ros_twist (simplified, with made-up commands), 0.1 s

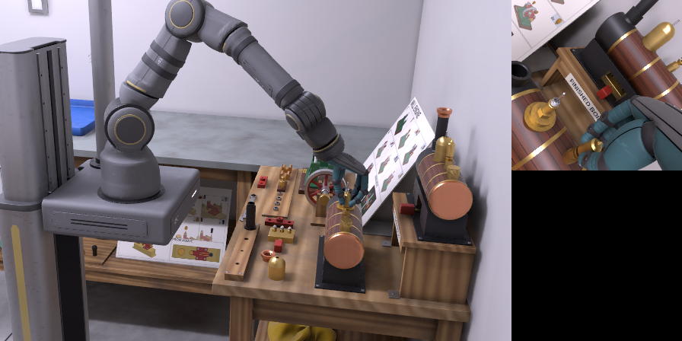R 543 -34 169, -1 0 -100, 98 20 -1, 5, tips 12 28 104, 21 47 106, 5 46 105. Base. Camera 505 -1173 636, -13 93 -34, 99 15 4

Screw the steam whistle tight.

twist: {linear: {x: -0.008, y: -0.005, z: -0.009}, angular: {x: 0.01, y: 0.09, z: -1.97}}
gripper: {position: 0.000}
thumb: {thumb_x: 0.000, thumb_y: 0.000, thumb_z: 0.000}
index: {index_x: 0.000, index_y: 0.000, index_z: 0.000}
middle: {middle_x: 0.000, middle_y: 0.000, middle_z: 0.000}
cmd_vel: {linear: {x: 0.000, y: 0.000}, angular: {z: 0.00}}
